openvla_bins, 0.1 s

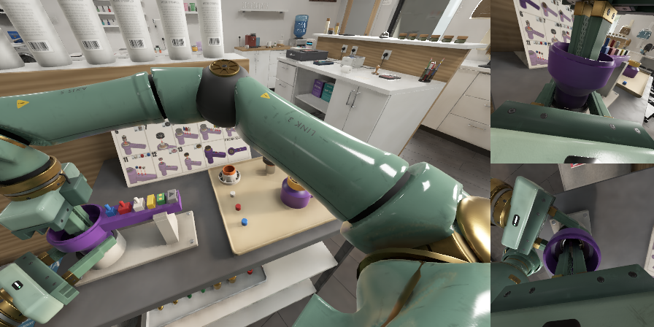R -304 127 334, 0 79 62, -35 -58 74, 5. L -302 151 361, 41 -50 76, 91 26 -32, 53. Base. Head -42 39. Camera 409, 0 -78 -62

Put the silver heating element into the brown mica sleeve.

128 128 128 128 128 128 0 128 128 128 128 128 128 102 128 128 128 128 128
